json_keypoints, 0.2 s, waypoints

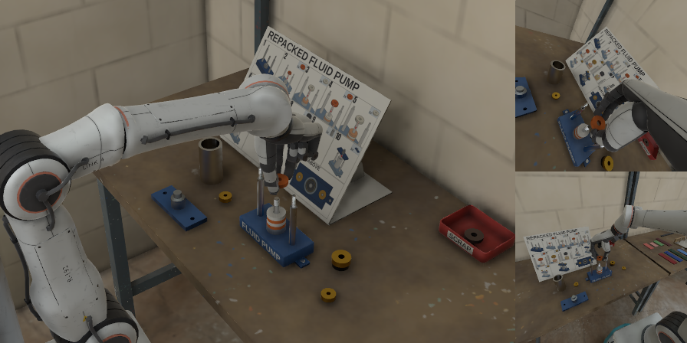R 511 139 169, 2 1 -100, 78 63 2, 30, tips 21 39 177, 34 90 178, 8 92 178, -14 61 80, -31 60 72. Base. Camera -153 -884 1104, 41 68 -60, 86 -52 0
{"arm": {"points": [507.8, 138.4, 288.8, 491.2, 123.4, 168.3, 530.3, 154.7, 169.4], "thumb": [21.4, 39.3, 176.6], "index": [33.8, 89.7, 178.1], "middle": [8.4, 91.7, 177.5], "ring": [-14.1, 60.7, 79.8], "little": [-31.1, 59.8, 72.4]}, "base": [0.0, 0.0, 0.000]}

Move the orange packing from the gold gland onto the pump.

{"arm": {"points": [506.9, 140.2, 262.5, 495.7, 131.4, 142.0, 523.1, 153.5, 143.0], "thumb": [22.5, 50.5, 174.5], "index": [32.8, 83.7, 176.7], "middle": [8.3, 87.1, 176.0], "ring": [-14.2, 61.5, 79.3], "little": [-30.6, 59.8, 72.3]}, "base": [-0.2, 0.1, 0.000]}
